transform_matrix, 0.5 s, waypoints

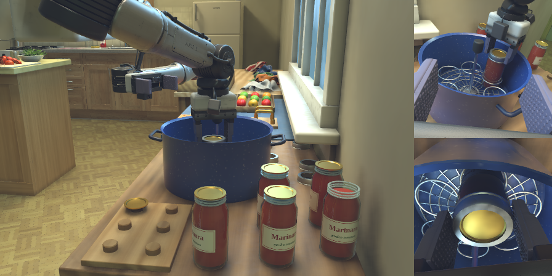R 442 -249 139, 0 1 -100, -95 -31 -1, 58. L 273 -54 230, 82 -57 0, -57 -82 0, 86. Base. Camera 535 -1065 378, -13 95 -28, 99 13 0
right matrix: 0.313 -0.950 0.004 0.442 -0.950 -0.313 0.007 -0.249 -0.006 -0.006 -1.000 0.139; gripper: 0.058
left matrix: 0.002 -0.566 0.824 0.273 0.002 -0.824 -0.566 -0.054 1.000 0.003 -0.001 0.230; gripper: 0.086
base: 0.000 0.000 0.000

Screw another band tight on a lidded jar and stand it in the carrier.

right matrix: 0.322 -0.947 0.004 0.443 -0.947 -0.322 0.007 -0.247 -0.006 -0.006 -1.000 0.154; gripper: 0.073
